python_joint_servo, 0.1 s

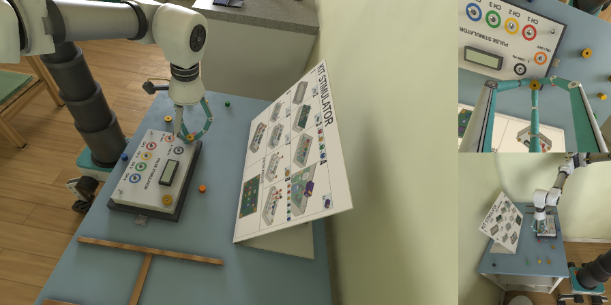R joints 71 51 -101 115 68 -73 -10, 485 -211 65, -1 0 -100, 21 98 0, 18, tips 0 -16 198, 14 7 199, -13 8 198. Torso joints 480. Base. Camera 627 -631 557, -4 62 -78, 98 16 8
arm.servo_j([1.245, 0.889, -1.764, 1.999, 1.182, -1.268, -0.170])
arm.gripper.move(0.018)
arm.move_thumb(0.000, -0.016, 0.198)
arm.move_index(0.014, 0.007, 0.199)
arm.move_middle(-0.013, 0.008, 0.198)
torso.move(0.480)
base.move(0.000, 0.000, 0.000)

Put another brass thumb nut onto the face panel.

arm.servo_j([1.197, 0.894, -1.702, 1.997, 1.171, -1.295, 0.495])
arm.gripper.move(0.003)
arm.move_thumb(-0.001, -0.004, 0.194)
arm.move_index(-0.006, 0.001, 0.192)
arm.move_middle(0.007, -0.006, 0.189)
